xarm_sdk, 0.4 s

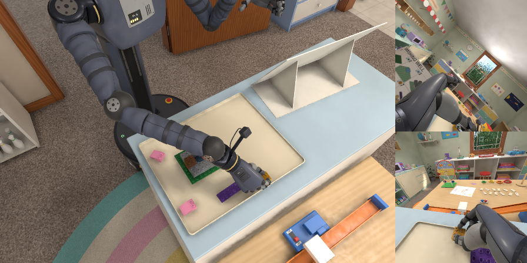R 797 -91 845, 21 62 -76, 95 -32 0, 6, tips 15 30 124, 16 59 125, 6 44 68, -10 40 60, -21 40 55. L 485 212 1165, 52 -86 -1, -84 -51 -18, 96, tips 15 12 123, 21 -106 124, 4 -106 125, -13 -107 122, -28 -104 102. Camera 906 -481 1662, -40 38 -84, 72 70 -3
right.set_servo_cartesian([796.9, -91.0, 844.5, 180.0, -40.9, 71.2])
right.set_gripper_position(56)
right.move_thumb(15.5, 30.2, 124.5)
right.move_index(16.3, 59.3, 125.4)
right.move_middle(6.2, 43.8, 68.4)
right.move_ring(-9.9, 40.3, 60.4)
right.move_little(-21.3, 39.8, 54.6)
left.set_servo_cartesian([485.4, 211.9, 1165.4, -94.3, -79.5, -144.6])
left.set_gripper_position(850)
left.move_thumb(15.0, 12.0, 123.1)
left.move_index(21.1, -105.6, 124.2)
left.move_middle(4.0, -106.2, 125.3)
left.move_ring(-12.6, -106.9, 121.5)
left.move_little(-28.1, -104.4, 102.2)

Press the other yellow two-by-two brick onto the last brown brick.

right.set_servo_cartesian([772.8, -106.1, 913.7, 180.0, -40.9, 71.7])
right.set_gripper_position(0)
right.move_thumb(16.5, 46.3, 119.5)
right.move_index(18.4, 43.2, 119.6)
right.move_middle(6.3, 43.8, 64.5)
right.move_ring(-9.9, 41.8, 57.5)
right.move_little(-21.4, 41.1, 51.9)
left.set_servo_cartesian([484.9, 211.5, 1165.6, -94.2, -79.4, -144.7])
